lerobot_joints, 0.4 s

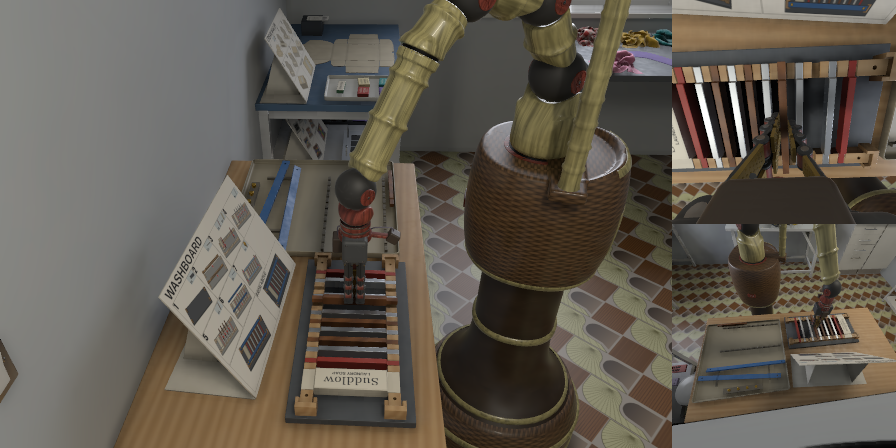R joints -52 31 37 80 0 31 39, 396 469 79, 0 0 -100, 24 -97 0, 11. Torso joints 322. Base. Camera 155 1376 950, 24 -77 -59, -96 -29 -1
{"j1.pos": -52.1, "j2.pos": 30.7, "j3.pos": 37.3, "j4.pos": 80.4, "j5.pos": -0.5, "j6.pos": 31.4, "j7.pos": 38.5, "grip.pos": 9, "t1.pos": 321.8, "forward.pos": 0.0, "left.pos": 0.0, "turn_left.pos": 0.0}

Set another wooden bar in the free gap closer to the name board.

{"j1.pos": -52.2, "j2.pos": 31.9, "j3.pos": 37.6, "j4.pos": 79.8, "j5.pos": -0.5, "j6.pos": 30.5, "j7.pos": 38.6, "grip.pos": 0, "t1.pos": 321.8, "forward.pos": 0.0, "left.pos": 0.0, "turn_left.pos": 0.0}
